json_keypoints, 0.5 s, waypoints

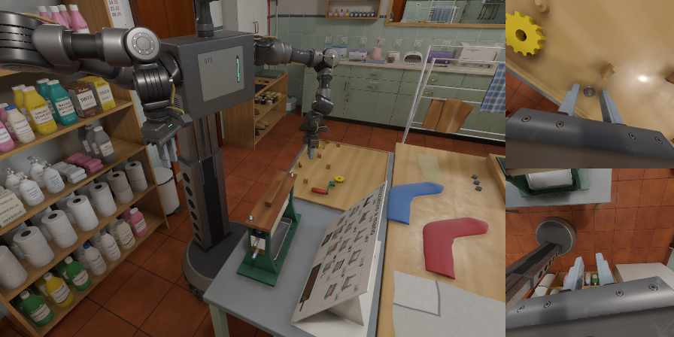R 348 -392 1230, 0 0 -100, 48 -88 0, 24. L 286 437 858, 1 1 -100, 75 -66 0, 39. Base. Camera 958 -676 1614, -59 59 -55, 72 70 -3
{"right": {"points": [347.6, -391.6, 1350.5, 337.2, -372.5, 1230.4, 358.4, -410.9, 1230.5]}, "left": {"points": [285.5, 435.8, 978.0, 308.1, 417.0, 858.0, 264.3, 456.0, 858.0]}, "base": [0.0, 0.0, 0.000]}

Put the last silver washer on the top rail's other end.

{"right": {"points": [348.7, -390.5, 1350.5, 338.1, -371.5, 1230.5, 359.2, -410.0, 1230.6]}, "left": {"points": [285.5, 435.6, 976.0, 305.1, 419.5, 856.0, 267.3, 453.2, 856.0]}}
